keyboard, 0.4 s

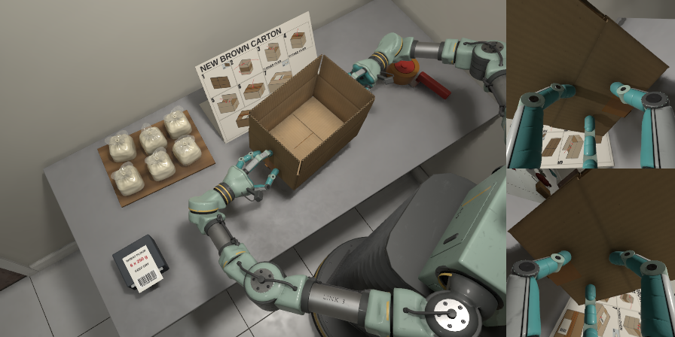R 274 1051 706, -73 14 -67, -63 -52 57, 66, tips 0 -41 147, 34 20 145, -37 21 147. L 39 1052 486, 72 14 68, 52 53 -67, 62, tips 0 42 147, 29 -17 145, -35 -22 148. Base. Camera 1252, 0 92 40, 100 0 0

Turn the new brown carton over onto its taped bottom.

R> d11 r8 w8 i14 e1 l16 z3 index 1 1 1 L> a10 r8 s8 k15 j15 z8 index 5 -3 1
